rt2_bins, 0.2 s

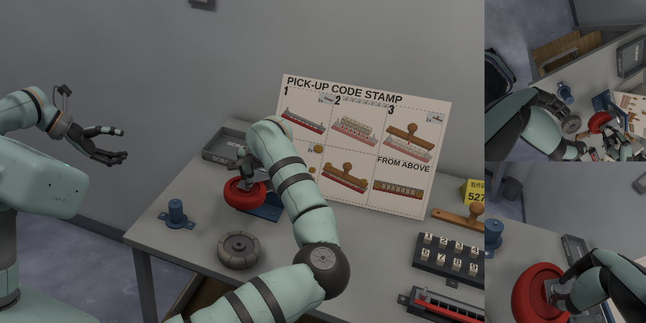R 639 -168 985, 0 -1 -100, 75 66 -1, 10, tips 12 24 105, 13 55 105, 5 37 58. L 538 94 1065, 41 -91 0, 0 0 100, 45, tips 13 -11 104, 18 -68 105, 4 -68 105. Base. Camera -156 -493 1682, 74 31 -60, 41 -91 3

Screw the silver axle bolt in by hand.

0 128 128 128 128 128 212 224 128 128 128 128 128 128 128 128 129 128 128 128 128 128 128 113 128 128 128 128 128 128 128 128 128 128 128 128
